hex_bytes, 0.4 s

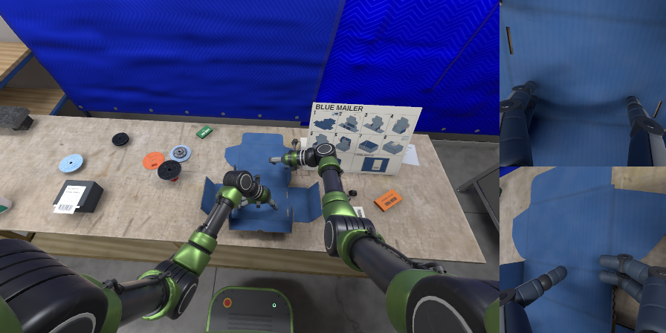R 130 851 562, -37 85 37, 93 36 9, 40, tips 0 -29 129, 12 28 131, -12 28 130. L 32 876 370, 0 100 5, 100 1 -5, 126, tips 0 74 146, 12 -74 146, -12 -74 146. Base. Head 3 57. Camera 1792, 0 84 54, 100 0 0

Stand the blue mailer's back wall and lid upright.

7AA7896EB8028547DBAE980080080080080080080080080080580180280080080001380080F7F3800800800800800800800800800800800
